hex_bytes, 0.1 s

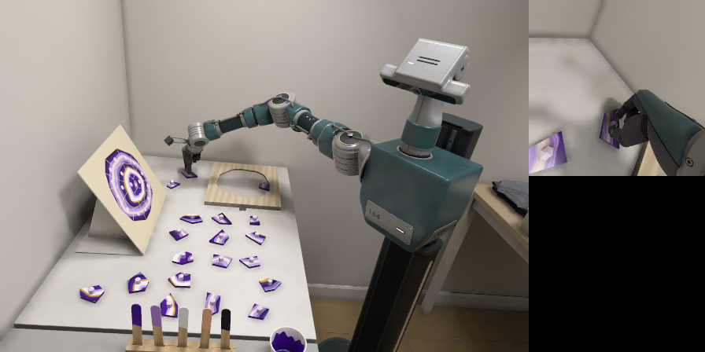R -239 690 1295, -1 100 0, -37 0 93, 1, tips 15 35 124, 16 57 125, 7 44 71, -10 40 62, -21 39 56. Base. Camera 1512, 5 47 88, 99 -10 0

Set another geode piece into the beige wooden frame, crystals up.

800800800800800800FFF8008008008008008008008017ED8017FF7ED800800800800800800
